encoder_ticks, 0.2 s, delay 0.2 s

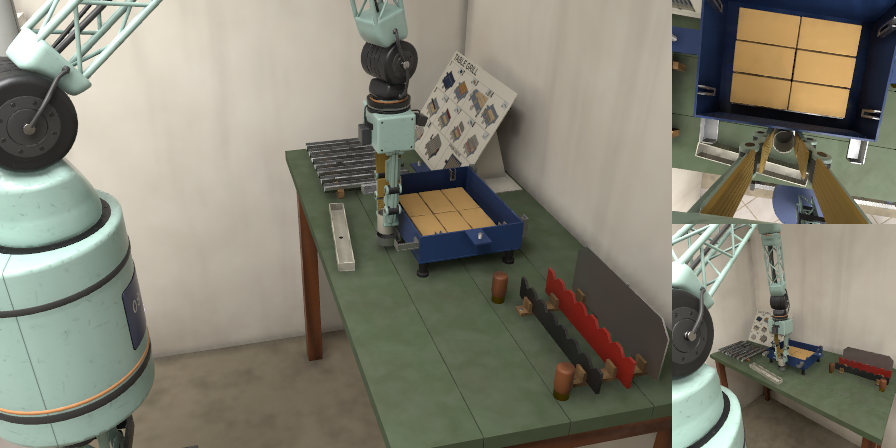R joints -25 48 116 0 16 21, 651 287 93, 0 0 -100, 6 -100 0, 40. Torso joints 227. Base. Camera 337 -987 795, 13 86 -49, 99 -17 -3
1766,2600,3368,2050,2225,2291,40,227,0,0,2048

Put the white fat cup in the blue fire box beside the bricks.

1766,2609,3368,2050,2216,2291,34,227,0,0,2048
